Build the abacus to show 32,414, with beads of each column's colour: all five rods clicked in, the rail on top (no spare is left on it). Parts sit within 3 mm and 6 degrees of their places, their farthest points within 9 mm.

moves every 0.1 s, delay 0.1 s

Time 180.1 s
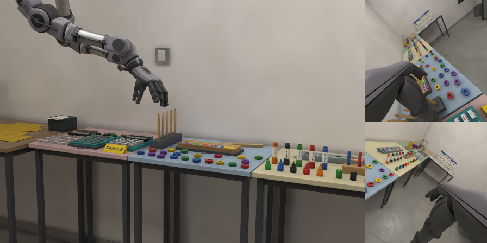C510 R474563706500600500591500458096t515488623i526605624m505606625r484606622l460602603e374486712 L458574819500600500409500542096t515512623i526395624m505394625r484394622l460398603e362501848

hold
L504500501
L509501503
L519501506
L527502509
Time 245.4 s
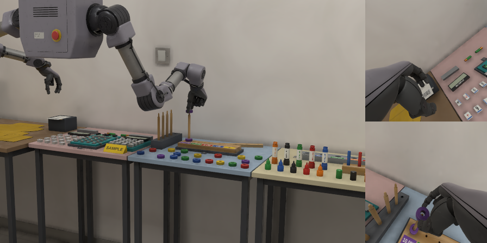C510 R512589832472596508542505591017t515524624i522568626m505545564r488543556l472540552e470564742 L330574893500600500453500411048t515485624i523422625m505422625r489460566l473462559e262508813

R500529500
R500537500
R500544500
R499546500t502508499i499492498
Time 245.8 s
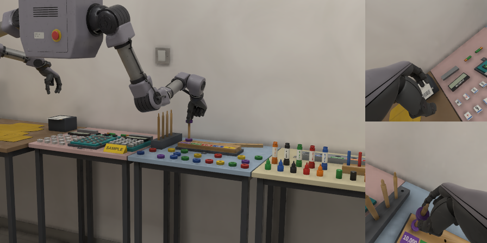C510 R512605832471595508542505591017t515524624i522568626m505545564r488543556l472540552e467565742 L330574893500600500453500411048t515485624i523422625m505422625r489460566l473462559e262508813

R499541500t502510498i499490497l500500499
R500531500t502512497i499489496m500500499
R500518500t502510498i499491498
R500510500t501503500i500497500m500501500l500500501
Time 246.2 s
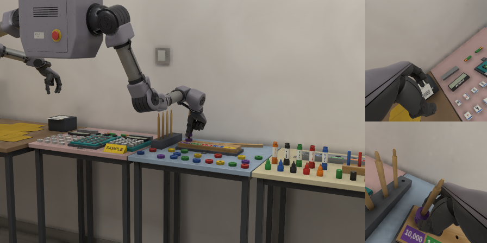C510 R512618832471595508542505591017t515524624i522568625m505545563r488543556l472540551e465566743 L330574893500600500453500411048t515485624i523422625m505422625r489460566l473462559e262508813

Rt500499500i500501500m500500501l500500501
hold
Rt500499500i500501500
Rt500499500i500501500
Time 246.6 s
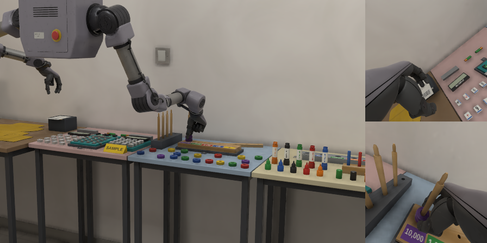C510 R512620832472596508542505591020t515522624i522569626m505545564r488543556l472540552e465566743 L330574893500600500453500411048t515485624i523422625m505422625r489460566l473462559e262508813

Rt500497500i500503500
Rt500497500
Rt500498500m500499502r500499502l500499502
R502499499t500499500i500502500m500499505r500498506l500499504
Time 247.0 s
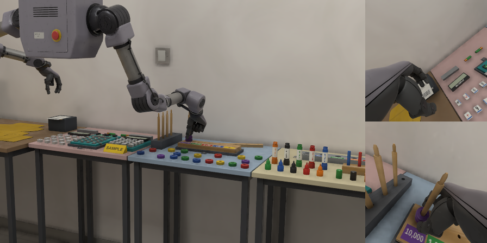C510 R512620832472596508542505591023t515520625i523572626m505544564r488543557l472540552e465566743 L330574893500600500453500411048t515485624i523422625m505422625r489460566l473462559e262508813

R506494496t500497500i500504500m500499507r500497507l500499504
R510489491m500500506r500498506l500499504
R511485483m500500505r500499504l500499504
R505485475l500499503
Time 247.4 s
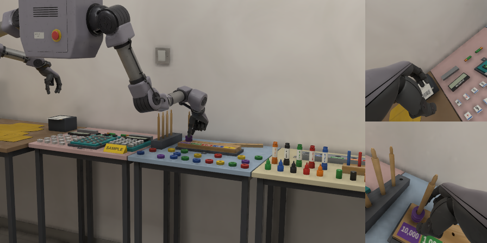C510 R515616828472596508542504591027t515517625i523576626m505543572r489540564l473538558e468565739 L331574893500600500453500412048t515485624i523422625m505422625r489460566l473462559e262508813

R491492466m500500502r500500502l500499502
R476501461
R467507458m500500501
R464508457
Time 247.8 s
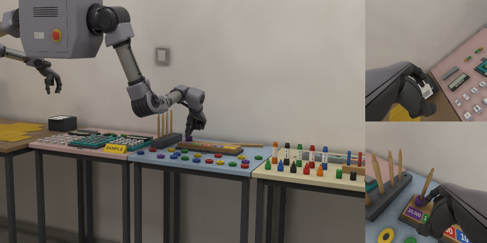C510 R507614813472596508542504591028t515517625i523576626m505543574r489540566l473538560e464568720 L330574893500600500453500412048t515485624i523422625m505422625r489460566l473462559e262508813

R464508456
R463508455
R463509455
R465511457
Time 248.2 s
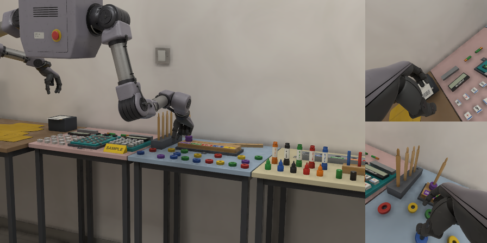C510 R492618794472596508542504591028t515517625i523576626m505543574r489540566l473538560e454567698 L330574893500600500453500412048t515485624i523422625m505422625r489460566l473462559e262508813

R469517460
R475521465
R483519476
R491513486
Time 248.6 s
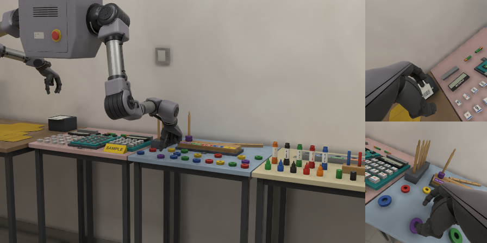C510 R482624781472596508542504591028t515517625i523576626m505543574r489540566l473538560e446563687 L330574893500600500453500412048t515485624i523422625m505422625r489460566l473462559e262508813

R497506495
hold
hold
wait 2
R500505500t501502500i500498500
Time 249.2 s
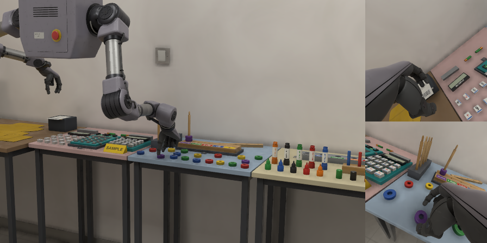C510 R480627778472596508542505591028t515517625i523576626m505543574r489540566l473538560e444562684 L330574893500600500453500412048t515485624i523422625m505422625r489460566l473462559e262508813

R500509499t501505499i500496499m500500499r500500499
R499511500t500502500i500499500m500501500r500501500
R500510500t500504500i500497500m500501500
R500507500t500503500i500497500m500500501r500500501
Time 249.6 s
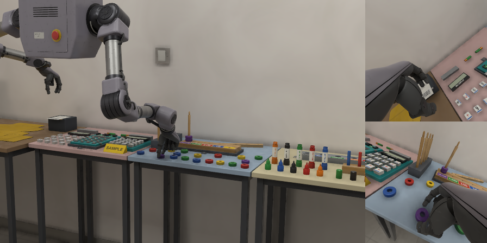C510 R480631778472596508542505591024t515520624i523574625m505544574r489540566l473538560e443563685 L330574893500600500453500411048t515485624i523422625m505422625r489460566l473462559e262508813

Rt500504500i500496500
Rt500504500i500496500
Rt500504500i500496500
R500499500t500499500i500500501
R500494500t500506499i499494499m500500498r500500499l500500499
